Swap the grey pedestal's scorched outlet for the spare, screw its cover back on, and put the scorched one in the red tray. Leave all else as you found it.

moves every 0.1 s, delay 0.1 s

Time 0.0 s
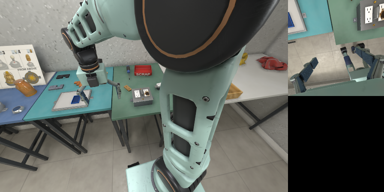C546 R451597337500600500596500526138e514504281

hold
B501502500
B502507500
B505513500
B507520500
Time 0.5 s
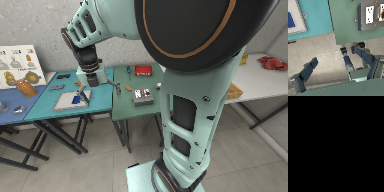C546 R451597337500600500596500526138e514504281

B510525500
B511529500
B512533500
B513534500
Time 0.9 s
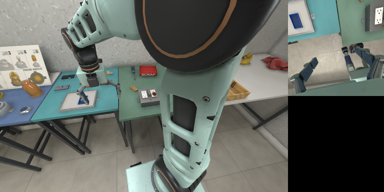C546 R451597337500600500596500526138e516504280

B513535499
B512533499
B511530500
B510526500
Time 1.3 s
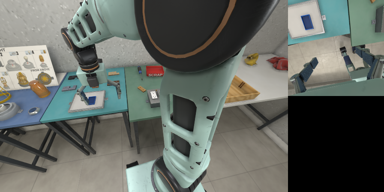C546 R451597337500600500596500526138e516504281

B508522500
B506516500
B504509500
hold
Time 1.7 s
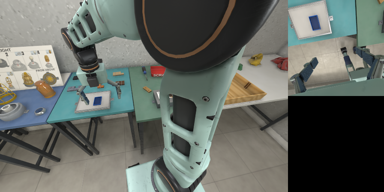C546 R451597337500600500596500526138e515504281

hold
hold
hold
hold
R502497506501500500460
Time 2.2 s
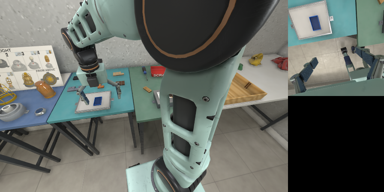C546 R451597337500600500596500526138e514504281

R506495514501500500460
R511497528502500500460
R516500541504501501460
R520503551505501501460
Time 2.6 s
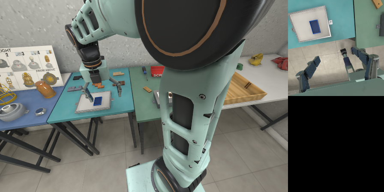C546 R453596344500600502596500526118e514504282

R523504557507501501460
R524506560508501501473
R524507560509502502500
R524508561510502502500
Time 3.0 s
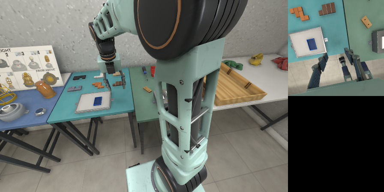C546 R463598367498599511597499525063e512506290

R524509561511501502500
R524509561511501502500
R524509561511502502500
R523510560511502502500
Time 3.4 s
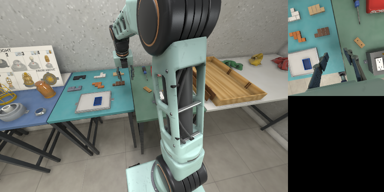C546 R473601394495597524597499523062e512510300

R523511560512501502500
R523511560511501502500
R523511560511501503500
R523512560511501503500
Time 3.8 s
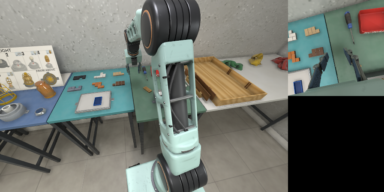C546 R483606420493592539598499520062e512516313

R523513559510502502500
R522514560509502502500
R521515558508501502500
R520515552507500502500
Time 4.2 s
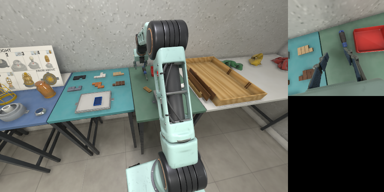C546 R493611446492586550598499518062e516527328

R516515545506500502500
R510513531505501501500
R505510517
R501504507
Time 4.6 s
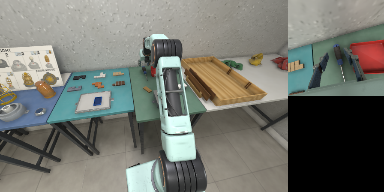C546 R501618465490582557599500517062e519541340

hold
hold
hold
hold
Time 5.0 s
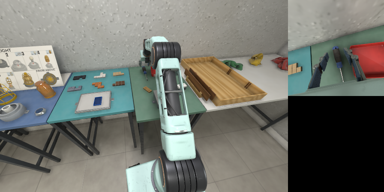C546 R501619467490581558599500517062e519543342

R499507502
R499515503
R498525504
R498527504501501500500
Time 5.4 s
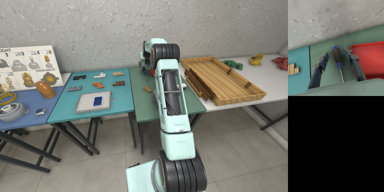C546 R501623468490581558599500517062e519545342

R499525502
R500518500
R500509499
R500503500
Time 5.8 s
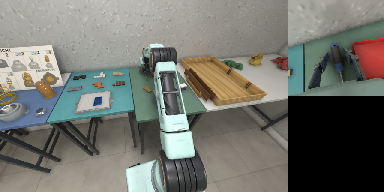C546 R500632468491580559599500516062e518549345

R500503500499500500500
R500503500499500500460
R500503500499500500460
R500503500500500499460
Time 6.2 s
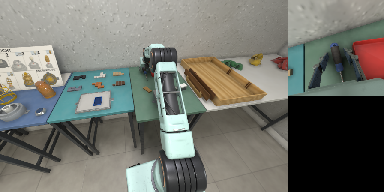C546 R500632469490581558599501516059e518549345

R500503500500500499460
R502504500499500499460
R502504500499500500490
R502504500500500500490
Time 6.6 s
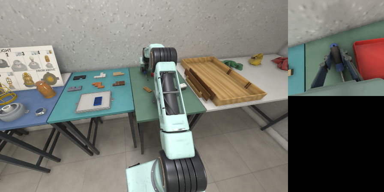C546 R500632469490581558599500516033e518549345

R502504500500500499490
hold
hold
hold
hold
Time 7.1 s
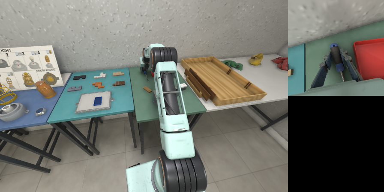C546 R500632468490580559599500516033e518548345

R503498500
R503491498
R501483485
R498480469
R497481454
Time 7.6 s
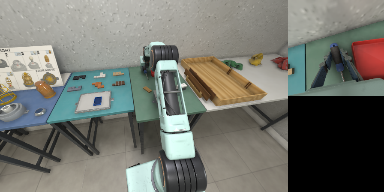C546 R500629465490581558599500516033e519544342

R498485445
R498488440498500500500
R498490440
R498493441
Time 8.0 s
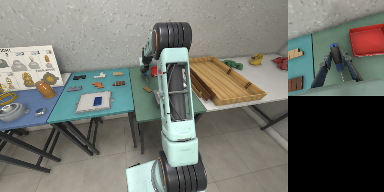C546 R500622443490580559599500516033e519525326

R498495440
R498497439
R497499439
R497502439
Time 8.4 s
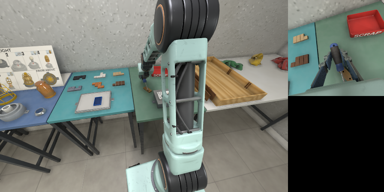C546 R499620418490580559599500516033e518512307

R498504440
R498507449
R498510459
R498513466
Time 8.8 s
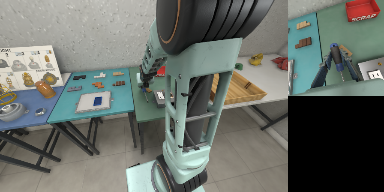C546 R498621393490580559599500516033e518505289

R498518473
R499522481
R500521490
R500515497
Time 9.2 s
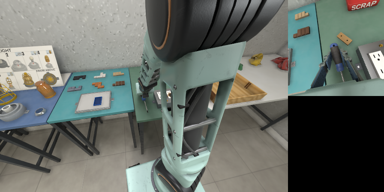C546 R498629381490581558599500516033e514505285

R500508499
hold
hold
R500502500500500500523
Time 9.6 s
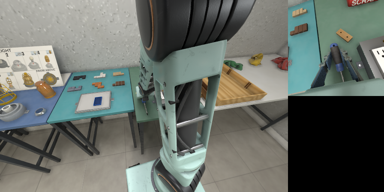C546 R498633380490581558599500516033e511506288

hold
hold
R500502500499500499500
hold
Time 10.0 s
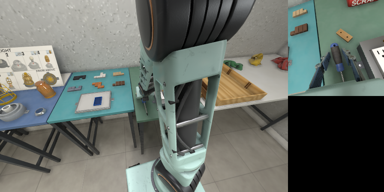C546 R498633380490580559599501516055e511506288

hold
hold
hold
R499502499495500500506
R500500500492500499500
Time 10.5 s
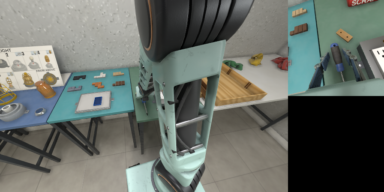C546 R498633380490581558599500516055e511506288

R502499500490501498500
R501497501490500498500e518500508
R500496502490500498500
R500497501490500499500
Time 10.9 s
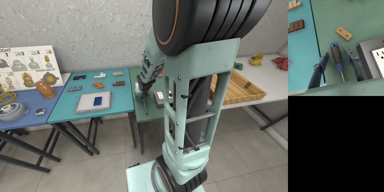C546 R498632380493588547599500516062e518506290

R498498500489500499500
R500497502480500497500
R499496503470500495500
R499495504463500495500
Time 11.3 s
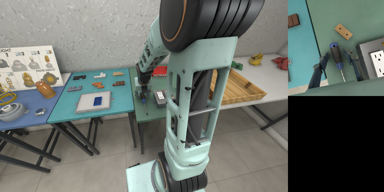C546 R498631381496596528599499516062e520508297

R499495504461500495500
R499495505464500495500
R499496505469500495500
R499497504477500496500
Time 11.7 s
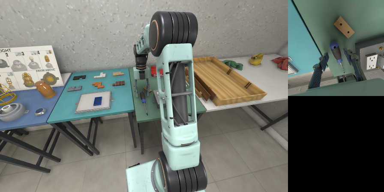C546 R497628382504596474599501516062e516524324

R500499504485500497500
R500500502493500498500
hold
hold
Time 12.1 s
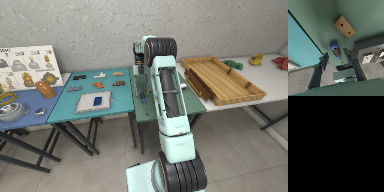C546 R497627384507587451599500516062e513539338

R500500501500500500500
hold
hold
hold
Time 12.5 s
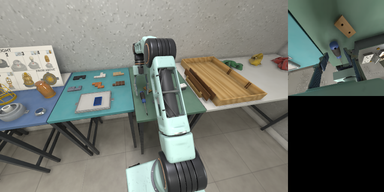C546 R497627384508587451599500516062e513539338

R502504497500497500500
R503509495500495500500
R502512496
R501513499
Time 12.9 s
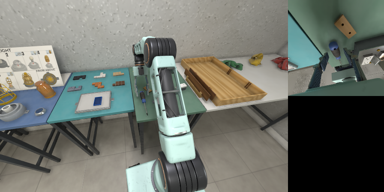C546 R498629383509587451598500519062e513539338

R500509500
hold
hold
R500500500500500500460
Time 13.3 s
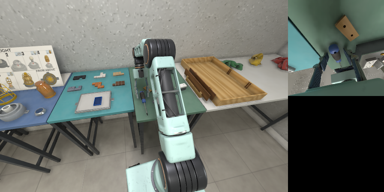C546 R498632383510587451598500520062e513540338

R500500500500500500460
R500500500500500500460
R500500500500500500460
R500500500500500500460
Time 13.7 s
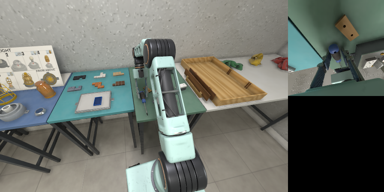C546 R498632383510587451598500520035e513540338

R500500500500500500490
R500500500500500500490
R500500500500500500490
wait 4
R500494500
R500485500501500500500
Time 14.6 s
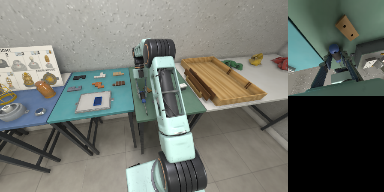C546 R498632383510587451598500520032e513540338

R501472501507500499500
R502461501513500498500
R504455504523501500500
R507453507532503503500
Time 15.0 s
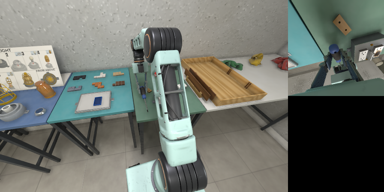C546 R498619383511593464598496520032e514530331

R511452509537504507500
R515454511539504510500
R520458515541504510500
R524461517542504507500
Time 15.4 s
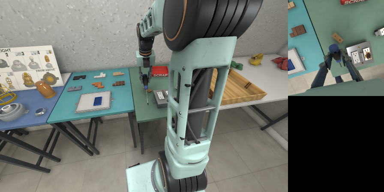C546 R504600388499598520599499512032e521507297

R529468521541505504500
R535473525541505503500
R535485524536504502500
R531501521529503501500
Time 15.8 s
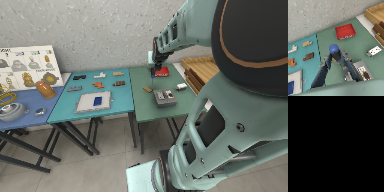C546 R517587397496568573600501505032e526502268

R523512516521503500500
R515517509512503499500
R506517503505502499500
R501517501
